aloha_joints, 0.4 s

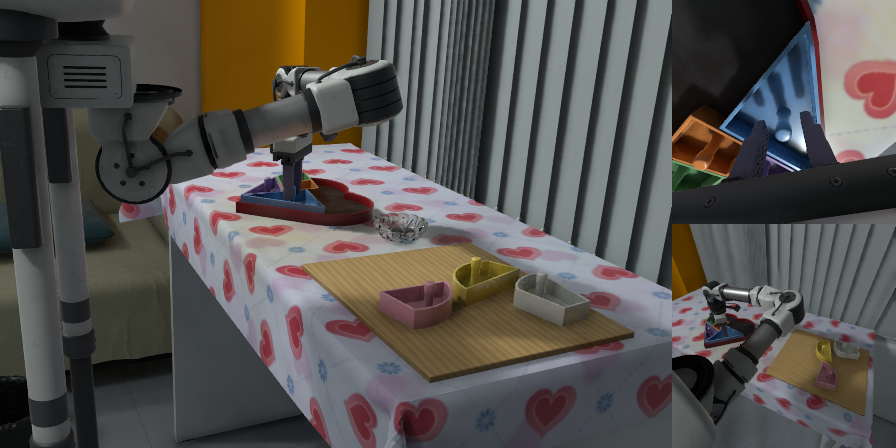R joints 7 107 -90 112 -74 83 -47, 532 353 51, 0 1 -100, -49 -87 -1, 35. Torso joints 618. Base. Camera 284 -1081 456, 22 92 -31, 97 -22 4
[0.117, 1.870, -1.575, 1.949, -1.299, 1.451, -0.815, 0.31, 0.618, 0.000, 0.000, 0.000]

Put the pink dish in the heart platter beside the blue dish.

[0.120, 1.883, -1.555, 1.944, -1.281, 1.465, -0.820, 0.34, 0.618, 0.000, 0.000, 0.000]
